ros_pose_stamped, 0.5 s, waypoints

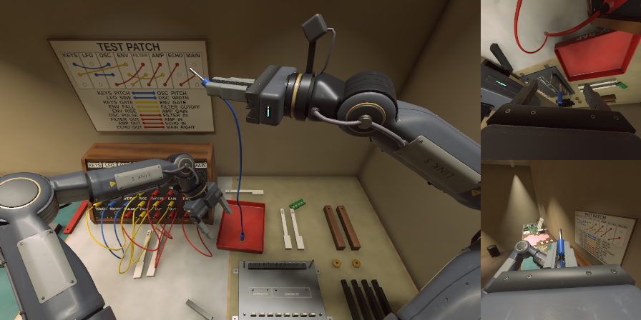R 407 38 595, 39 92 -6, 92 -39 1, 12. L 430 66 143, -27 -45 -85, 86 -51 0, 92. Base. Head 0 42. Camera 57 0 746, 74 0 -67, 0 -100 0
right_pose: {position: {x: 0.4066, y: 0.0384, z: 0.5946}, orientation: {x: -0.605, y: -0.404, z: -0.573, w: 0.378}}
right_gripper: {position: 0.0121}
left_pose: {position: {x: 0.4299, y: 0.0663, z: 0.1430}, orientation: {x: 0.834, y: 0.479, z: -0.239, w: 0.136}}
left_gripper: {position: 0.0921}
base: {forward: 0.0000, left: 0.0000, turn_left: 0.000}
head: {pan: -0.002, tilt: 0.733}

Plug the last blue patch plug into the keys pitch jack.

right_pose: {position: {x: 0.4066, y: 0.0388, z: 0.5946}, orientation: {x: -0.605, y: -0.404, z: -0.573, w: 0.378}}
right_gripper: {position: 0.0000}
left_pose: {position: {x: 0.4148, y: 0.0415, z: 0.1414}, orientation: {x: 0.834, y: 0.479, z: -0.239, w: 0.136}}
base: {forward: 0.0000, left: -0.0001, turn_left: 0.000}
head: {pan: -0.004, tilt: 0.733}
